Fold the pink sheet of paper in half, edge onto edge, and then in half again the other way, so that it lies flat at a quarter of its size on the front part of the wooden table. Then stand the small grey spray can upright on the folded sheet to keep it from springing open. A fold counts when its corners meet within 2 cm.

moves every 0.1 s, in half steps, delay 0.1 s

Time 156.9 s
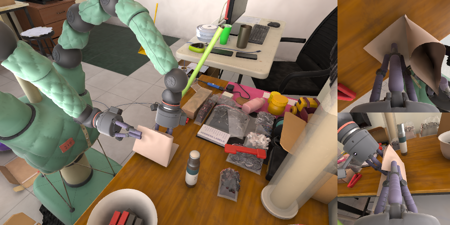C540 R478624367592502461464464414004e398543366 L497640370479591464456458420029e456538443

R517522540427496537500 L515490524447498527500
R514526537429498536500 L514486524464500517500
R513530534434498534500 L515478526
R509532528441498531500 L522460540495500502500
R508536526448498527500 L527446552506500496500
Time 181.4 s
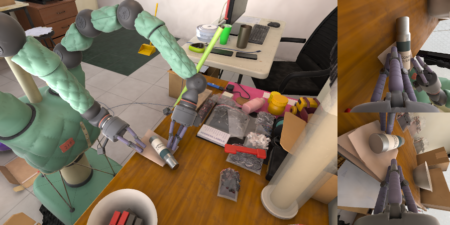C540 R477640365582531451527405484013e402541368 L505640368465570438472428436012e466550447

R481496509 L482498507
R486488507 L488498503
R488480508
R487462514
R487448525497502497500
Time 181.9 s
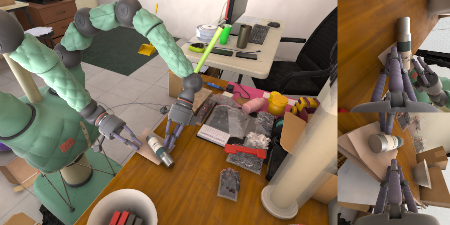C540 R475639366582531451527405484014e401540370 L503640369465570438472428436012e465548448

R489446550495500491500 L497496501
R494456572492500488500
R509472589491500485500
R522486593491500485500
R531502584492500488500 L498498499
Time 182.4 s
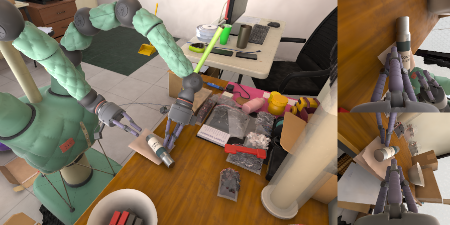C540 R474630378583524450521403488014e398536379 L503640369464570438472428436012e465548448

R528516569494500489500
R520530544
R509540524
R503544508
R499546502
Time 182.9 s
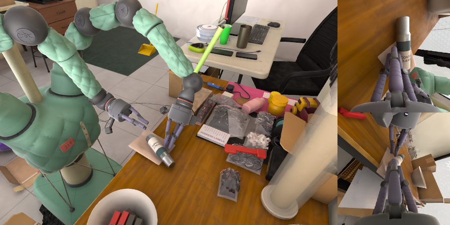C540 R478634389584518449515402491014e404544392 L503640369464570438472428436012e465548448

R498538499
R498528499
R498514499
hold
R496490500
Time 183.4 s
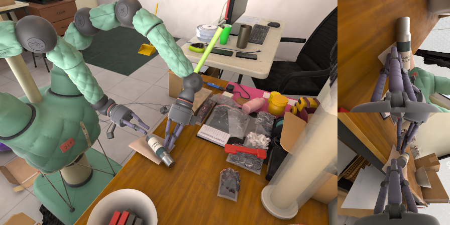C540 R479642389584517449515402491014e408550393 L503640369464570438472428436012e465548448

R496476500
R493454501
R494438499
R494436499
R494446499
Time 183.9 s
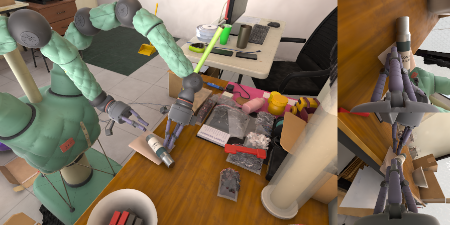C540 R478636389584518449515402491014e405546392 L503640369464570438472428436012e465548448

R496466500
hold
hold
hold
hold
R498504499
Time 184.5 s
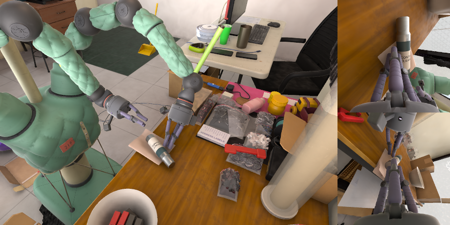C540 R478630389584518449515402491014e402540391 L503640369464570438472428436012e465548448

R499514497
R501534498
R503550497
R504556495
R507552494
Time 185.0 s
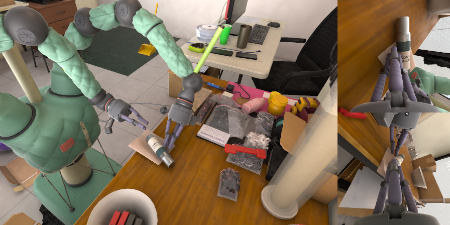C540 R478636389584518449515402491014e404544392 L503640369465570438472428436012e465548448

R510540493
R510528491
R508516492
R507508494
hold
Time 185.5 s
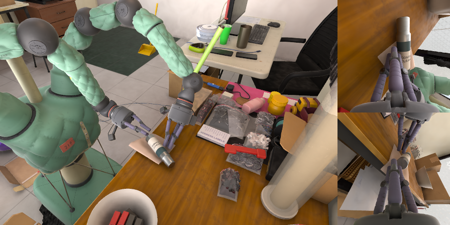C540 R480643388584517449515402491014e409551392 L503640369465570438472428436012e465548448

hold
R498496499
R495490502
R487476505
R484460506
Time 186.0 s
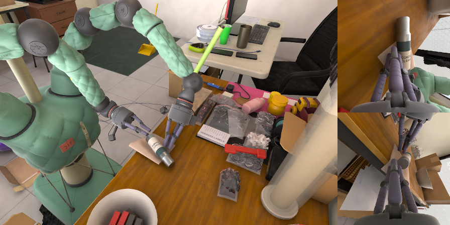C540 R480643388584518449515402491014e409551392 L503640369465570438472428436012e465548448

R482444505
R484436502
R487444501
R490456498
R494474499
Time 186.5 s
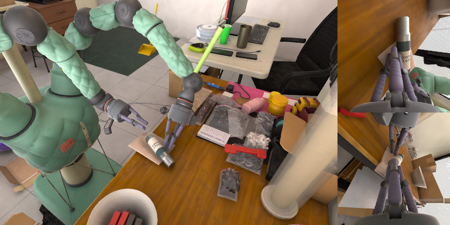C540 R478634388584518449515402491014e404543391 L503640369464570438472428436012e465548448

hold
hold
hold
R494496489
R489494475501500503500
R480494452505500509500
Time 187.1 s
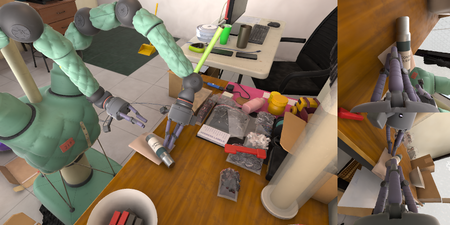C540 R477631388584518449515402491014e402541391 L503640369464570438472428436012e465548448

R474494430508500512500
R478496411509500515500
R487502402509500515500
R497514413508500512500
R502526431507502510500
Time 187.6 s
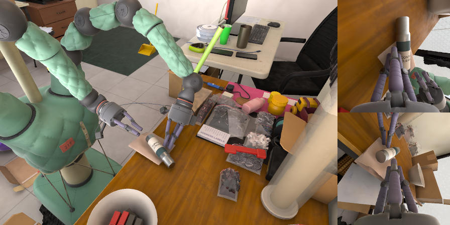C540 R474631375583526450522403487014e399536378 L503640369465570438472428436012e465548448

R503536458
R503540477
R500534489
R500524496
R502512496500498500500 L501496498
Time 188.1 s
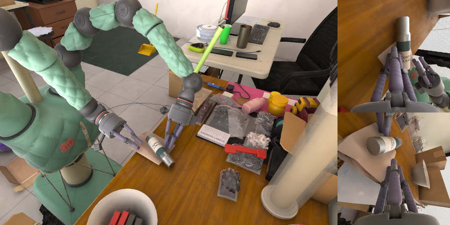C540 R475637366581531451526405484014e401539370 L503640369465570438472428436012e465548448

R506506496 L506498496500498500500
R513502490500496500500 L514498493500496500500
R522500486500496500500 L522498490
R527498484500494500500 L526498490500494500500
R530498483500494500500 L527498488500494500500
